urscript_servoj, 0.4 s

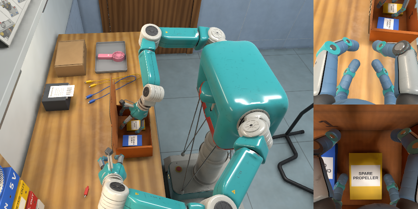R joints 101 22 -88 97 -113 79 57, 484 20 39, 50 -1 -87, -63 -69 -35, 95, tips 0 -53 124, 53 0 123, 0 55 123, -54 0 123. L joints 66 67 -41 71 -49 83 -111, 549 295 176, 7 -80 -59, -67 -48 57, 31, tips 0 22 123, 23 0 123, 0 -22 123, -23 0 123. Torso joints 376. Base. Camera 474 725 958, -11 -65 -75, -99 12 3
servoj([1.7682, 0.3908, -1.5424, 1.6920, -1.9708, 1.3704, 0.9912]) # right
rq_move(64) # right
set_thumb([0.000, -0.053, 0.124]) # right
set_index([0.053, 0.000, 0.123]) # right
set_middle([0.000, 0.055, 0.123]) # right
set_ring([-0.054, 0.000, 0.123]) # right
servoj([1.1464, 1.1689, -0.7232, 1.2464, -0.8584, 1.4428, -1.9369]) # left
rq_move(192) # left
set_thumb([0.000, 0.022, 0.123]) # left
set_index([0.023, 0.000, 0.123]) # left
set_middle([0.000, -0.022, 0.123]) # left
set_ring([-0.023, 0.000, 0.123]) # left
set_torso([0.376])
set_base([0.000, 0.000, 0.0000])

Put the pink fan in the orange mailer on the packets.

servoj([1.8739, 0.4699, -1.4669, 1.7244, -1.8416, 1.4271, 0.9293]) # right
rq_move(103) # right
set_thumb([0.000, -0.042, 0.123]) # right
set_index([0.043, 0.000, 0.123]) # right
set_middle([0.000, 0.043, 0.123]) # right
set_ring([-0.045, 0.000, 0.123]) # right
servoj([1.1480, 1.1695, -0.7231, 1.2477, -0.8585, 1.4430, -1.9350]) # left
rq_move(191) # left
set_thumb([0.000, 0.023, 0.123]) # left
set_index([0.022, 0.000, 0.123]) # left
set_middle([0.000, -0.023, 0.123]) # left
set_base([0.000, 0.000, -0.0001])
